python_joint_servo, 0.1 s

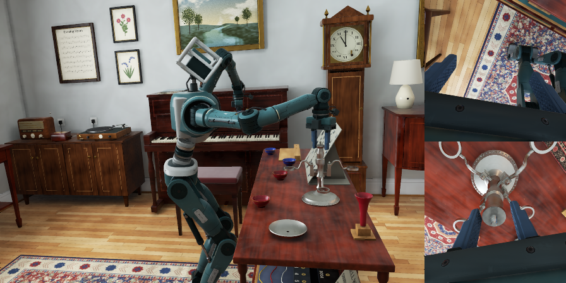R joints 87 53 -67 62 -102 108 145, 536 -458 236, -1 -1 -100, 65 -76 0, 44. L joints 153 -16 132 127 40 53 -72, 299 379 244, 0 -1 -100, -6 -100 1, 110. Torso joints 388. Base. Camera 46 -1880 592, 3 98 -21, 100 -5 -6
right.servo_j([1.515, 0.932, -1.164, 1.075, -1.786, 1.881, 2.531])
right.gripper.move(0.044)
left.servo_j([2.666, -0.283, 2.306, 2.225, 0.699, 0.917, -1.264])
left.gripper.move(0.110)
torso.move(0.388)
base.move(0.000, 0.000, 0.000)

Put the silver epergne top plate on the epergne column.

right.servo_j([1.575, 0.915, -1.159, 1.046, -1.793, 1.940, 2.509])
